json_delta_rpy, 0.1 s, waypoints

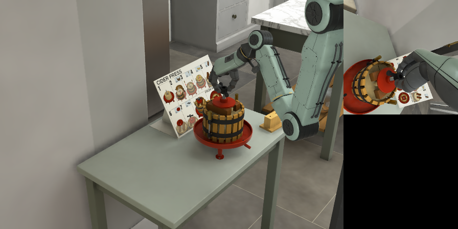R 503 -141 269, 15 -27 -95, 87 50 0, 21, tips 20 37 148, 31 77 150, 8 78 149, -14 52 67. Base. Camera -346 1256 1072, 54 -68 -49, -79 -62 -2

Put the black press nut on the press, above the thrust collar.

{"arm": {"position": {"x": -0.3, "y": -0.6, "z": -1.1}, "rotation": {"roll": -0.1, "pitch": 0.0, "yaw": 0.0}, "grip": 0.06, "thumb": {"thumb_x": 1.0, "thumb_y": 12.5, "thumb_z": -3.4}, "index": {"index_x": -1.2, "index_y": -6.6, "index_z": -1.6}, "middle": {"middle_x": -0.2, "middle_y": -6.2, "middle_z": -2.5}, "ring": {"ring_x": 0.0, "ring_y": -0.7, "ring_z": 0.4}}, "base": {"forward": 0.1, "left": 0.0, "turn_left": 0.0}}
